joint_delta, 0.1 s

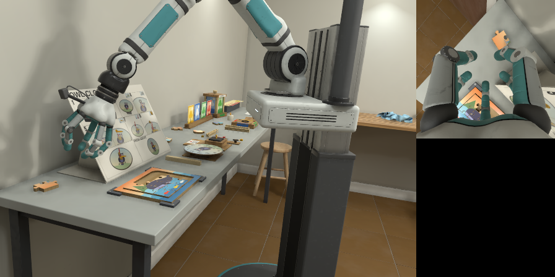R joints -23 39 101 0 13 142, 664 256 127, 41 17 -89, -42 -84 -35, 62, tips 0 -39 147, 37 -12 147, 23 31 147, -23 32 146, -37 -12 147. Torso joints 720. Base. Camera 359 1159 388, -5 -97 -23, -100 3 6

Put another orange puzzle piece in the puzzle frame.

R501494507502496498501t500500500i500500500m500500500r500500500l499500500 B523513500
